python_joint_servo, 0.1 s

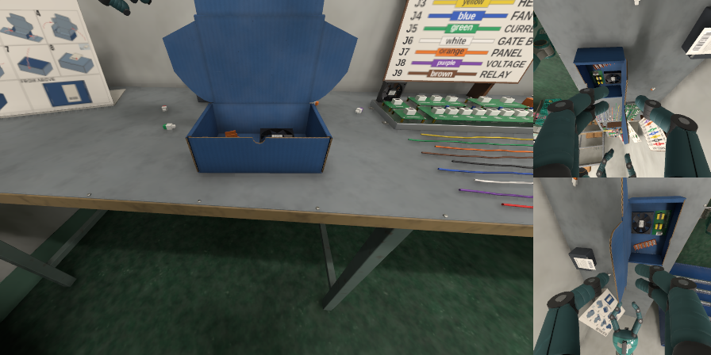R joints 99 46 -51 83 91 -89 -123, 564 -45 1126, 24 34 -91, -97 0 -25, 36, tips 0 -27 146, 12 26 146, -12 26 147. L joints 78 61 -41 76 107 -85 -152, 576 205 1050, 10 -57 -82, 99 -2 13, 37, tips 0 27 145, 12 -26 146, -12 -26 146. Torso joints 467. Base. Head 0 42. Camera 191 0 1023, 74 0 -67, 0 -100 0
right.servo_j([1.736, 0.804, -0.888, 1.448, 1.585, -1.549, -2.151])
right.gripper.move(0.036)
right.move_thumb(0.000, -0.027, 0.146)
right.move_index(0.012, 0.026, 0.146)
right.move_middle(-0.012, 0.026, 0.147)
left.servo_j([1.362, 1.067, -0.714, 1.324, 1.870, -1.483, -2.652])
left.gripper.move(0.037)
left.move_thumb(0.000, 0.027, 0.145)
left.move_index(0.012, -0.026, 0.146)
left.move_middle(-0.012, -0.026, 0.146)
torso.move(0.467)
base.move(0.000, 0.000, 0.000)
head.move(0.001, 0.734)

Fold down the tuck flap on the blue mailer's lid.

right.servo_j([1.726, 0.792, -0.894, 1.440, 1.573, -1.536, -2.155])
right.gripper.move(0.033)
right.move_thumb(0.000, -0.024, 0.145)
right.move_index(0.012, 0.025, 0.146)
right.move_middle(-0.012, 0.024, 0.146)
left.servo_j([1.362, 1.066, -0.714, 1.323, 1.869, -1.483, -2.652])
left.gripper.move(0.036)
left.move_thumb(0.000, 0.027, 0.146)
left.move_index(0.012, -0.026, 0.147)
left.move_middle(-0.012, -0.026, 0.147)
head.move(0.002, 0.734)
